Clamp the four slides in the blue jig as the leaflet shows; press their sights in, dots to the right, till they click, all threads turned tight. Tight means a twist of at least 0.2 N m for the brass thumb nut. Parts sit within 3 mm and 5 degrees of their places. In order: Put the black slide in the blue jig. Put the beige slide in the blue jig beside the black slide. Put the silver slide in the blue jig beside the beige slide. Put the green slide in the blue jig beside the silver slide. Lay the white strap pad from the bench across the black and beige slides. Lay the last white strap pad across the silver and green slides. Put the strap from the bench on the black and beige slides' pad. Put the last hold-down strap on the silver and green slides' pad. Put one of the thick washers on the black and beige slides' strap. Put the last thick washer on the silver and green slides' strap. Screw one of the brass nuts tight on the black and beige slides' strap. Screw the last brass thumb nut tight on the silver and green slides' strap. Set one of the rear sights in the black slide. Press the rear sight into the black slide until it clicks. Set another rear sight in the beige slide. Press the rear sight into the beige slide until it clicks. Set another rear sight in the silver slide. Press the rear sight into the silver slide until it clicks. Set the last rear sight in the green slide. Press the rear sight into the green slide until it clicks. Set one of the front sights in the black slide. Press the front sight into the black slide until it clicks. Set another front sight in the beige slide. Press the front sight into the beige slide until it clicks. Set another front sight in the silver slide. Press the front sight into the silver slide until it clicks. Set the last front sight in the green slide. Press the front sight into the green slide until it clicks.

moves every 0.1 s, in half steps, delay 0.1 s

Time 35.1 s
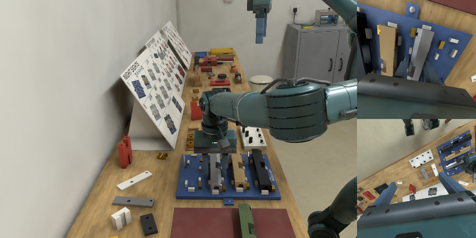C524 R562545499501600500468501405110e616502550 L518625432500600500400500508038e544549365

L500478500
L501454496
L506436475
L511436447500500500503
L517460412
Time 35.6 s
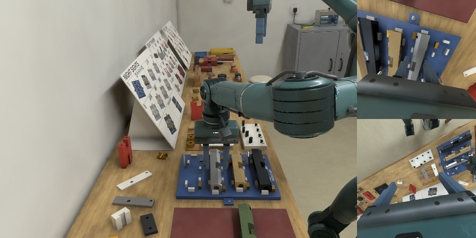C524 R562545499501600500468501405110e616503550 L519612425500600501400500509041e546544358

L523486384e555488397
L525500372
L525502372
L525504372500500498500
L523502376
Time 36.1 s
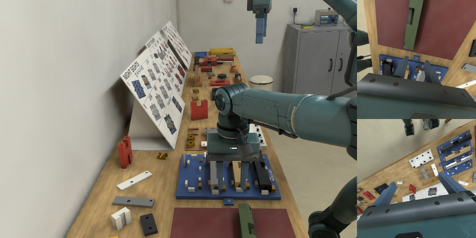C524 R562545499501600500468501405110e616502550 L525612394500600501400500508041e565543331

L520504391
L515510412
L511520443
L505526471
L502518487
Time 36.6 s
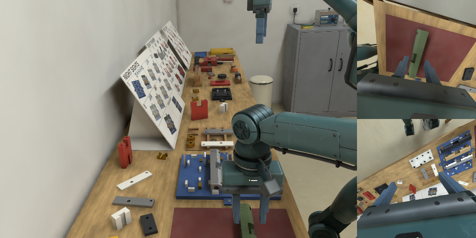C524 R562545499501600500468501405110e616502550 L529615373500600500400500508041e580545320

L501506496500498500500
L500500500
hold
L498502500
L498514498
L497528494
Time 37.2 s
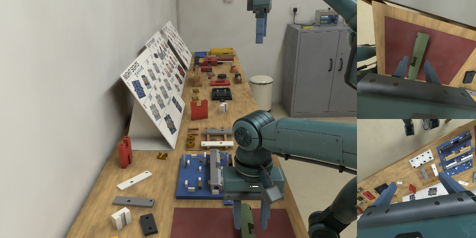C524 R562545499501600500468501405110e616502550 L529617373500600500400500508041e580546320

L497538496
L500542498500502500500
L500536500
L500526500
L500512500
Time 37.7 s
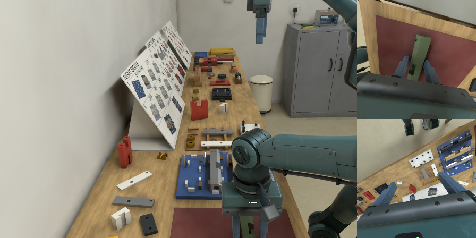C524 R562545499501600500468501405110e616502550 L529627372500600500400500509041e579547321

L500504500
hold
L500500500500500500460
hold
hold
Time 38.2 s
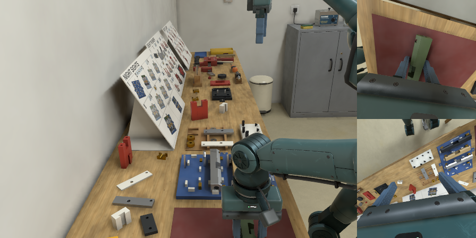C524 R562545499501600500468501405110e616502550 L529627372500600500400500508029e578547321

hold
hold
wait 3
L500476500
L498452502
L494426513
